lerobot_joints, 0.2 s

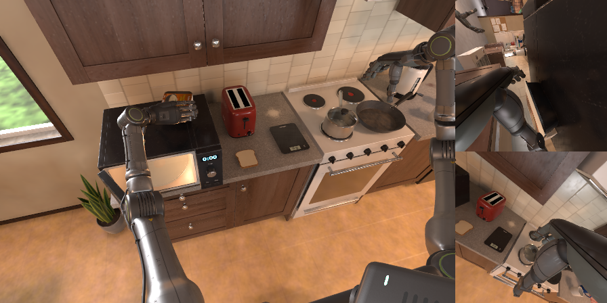R joints 63 59 88 56 -113 15, 689 -497 1436, 0 0 -100, 100 0 0, 114, tips 18 -13 147, 25 124 148, 5 125 149, -15 125 145, -33 123 122. L joints 65 25 44 72 -68 -125, 962 232 1242, 84 -16 -52, 21 98 3, 114, tips 18 39 128, 25 -151 129, 5 -151 130, -15 -151 126, -36 -147 102. Torso joints 888. Camera 118 207 1952, 62 -16 -77, -25 -97 0
{"right_j1.pos": 62.5, "right_j2.pos": 58.5, "right_j3.pos": 88.5, "right_j4.pos": 55.6, "right_j5.pos": -112.5, "right_j6.pos": 15.2, "right_grip.pos": 100, "right_thumb_x.pos": 17.7, "right_thumb_y.pos": -12.6, "right_thumb_z.pos": 147.0, "right_index_x.pos": 25.1, "right_index_y.pos": 124.1, "right_index_z.pos": 148.4, "right_middle_x.pos": 4.7, "right_middle_y.pos": 124.6, "right_middle_z.pos": 149.1, "right_ring_x.pos": -14.9, "right_ring_y.pos": 125.1, "right_ring_z.pos": 144.7, "right_little_x.pos": -33.4, "right_little_y.pos": 122.9, "right_little_z.pos": 122.4, "left_j1.pos": 65.1, "left_j2.pos": 25.3, "left_j3.pos": 43.7, "left_j4.pos": 72.4, "left_j5.pos": -68.3, "left_j6.pos": -125.5, "left_grip.pos": 100, "left_thumb_x.pos": 17.6, "left_thumb_y.pos": 39.2, "left_thumb_z.pos": 128.5, "left_index_x.pos": 24.7, "left_index_y.pos": -150.7, "left_index_z.pos": 129.1, "left_middle_x.pos": 4.7, "left_middle_y.pos": -151.2, "left_middle_z.pos": 129.6, "left_ring_x.pos": -15.1, "left_ring_y.pos": -151.3, "left_ring_z.pos": 125.5, "left_little_x.pos": -35.9, "left_little_y.pos": -146.9, "left_little_z.pos": 101.7, "t1.pos": 888.1}

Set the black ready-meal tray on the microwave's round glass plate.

{"right_j1.pos": 62.5, "right_j2.pos": 58.6, "right_j3.pos": 88.5, "right_j4.pos": 55.7, "right_j5.pos": -112.5, "right_j6.pos": 15.2, "right_grip.pos": 100, "right_thumb_x.pos": 17.7, "right_thumb_y.pos": -12.6, "right_thumb_z.pos": 147.0, "right_index_x.pos": 25.1, "right_index_y.pos": 124.1, "right_index_z.pos": 148.4, "right_middle_x.pos": 4.7, "right_middle_y.pos": 124.6, "right_middle_z.pos": 149.1, "right_ring_x.pos": -14.9, "right_ring_y.pos": 125.1, "right_ring_z.pos": 144.7, "right_little_x.pos": -33.4, "right_little_y.pos": 122.9, "right_little_z.pos": 122.4, "left_j1.pos": 66.4, "left_j2.pos": 24.6, "left_j3.pos": 39.0, "left_j4.pos": 73.0, "left_j5.pos": -66.8, "left_j6.pos": -128.9, "left_grip.pos": 100, "left_thumb_x.pos": 17.5, "left_thumb_y.pos": 38.9, "left_thumb_z.pos": 127.9, "left_index_x.pos": 25.1, "left_index_y.pos": -150.9, "left_index_z.pos": 128.7, "left_middle_x.pos": 4.7, "left_middle_y.pos": -151.5, "left_middle_z.pos": 129.4, "left_ring_x.pos": -15.1, "left_ring_y.pos": -151.3, "left_ring_z.pos": 125.6, "left_little_x.pos": -35.9, "left_little_y.pos": -147.4, "left_little_z.pos": 101.2, "t1.pos": 888.1}
